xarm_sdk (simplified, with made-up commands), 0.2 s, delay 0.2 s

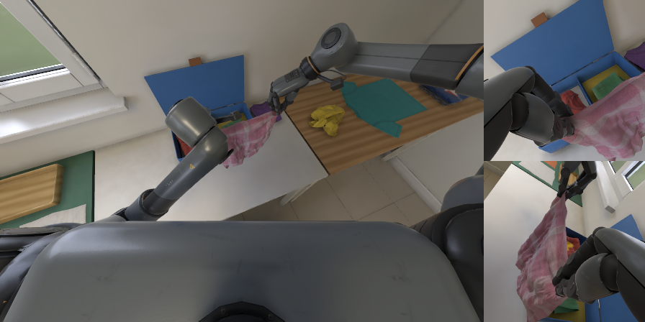R 524 -130 328, 0 0 -100, -5 100 0, 0, tips 14 42 124, 24 49 124, 6 54 127, -13 48 121. L 436 92 317, 6 -15 -99, -93 -38 0, 0, tips 15 -40 124, 24 -52 125, 6 -49 124, -13 -47 121. Base. Head 0 63. Camera 114 0 746, 45 0 -89, 0 -100 0
right.set_servo_cartesian([524.4, -129.7, 327.8, 179.8, -0.1, -177.2])
right.set_gripper_position(0)
right.move_thumb(14.0, 42.0, 124.0)
right.move_index(23.6, 48.5, 124.3)
right.move_middle(5.6, 54.1, 127.2)
right.move_ring(-12.6, 47.6, 120.9)
left.set_servo_cartesian([435.8, 92.2, 316.7, 179.9, -9.5, -67.8])
left.set_gripper_position(0)
left.move_thumb(15.3, -40.3, 124.0)
left.move_index(23.9, -51.5, 125.3)
left.move_middle(5.6, -48.8, 124.1)
left.move_ring(-12.6, -47.2, 121.4)
base.move(0.0, 0.0, 0.0)
head.move(-0.1, 63.0)

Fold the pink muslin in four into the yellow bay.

right.set_servo_cartesian([528.4, -129.7, 297.0, 179.6, 1.8, -177.3])
right.move_thumb(21.5, 74.9, 108.0)
right.move_index(21.6, 30.2, 115.4)
right.move_middle(5.6, 39.1, 119.4)
right.move_ring(-13.1, 47.4, 120.9)
left.set_servo_cartesian([441.1, 94.9, 290.7, 181.9, -8.5, -68.1])
left.move_thumb(20.8, -73.1, 107.8)
left.move_index(21.8, -30.2, 115.1)
left.move_middle(5.6, -40.0, 119.1)
left.move_ring(-12.1, -47.2, 121.4)
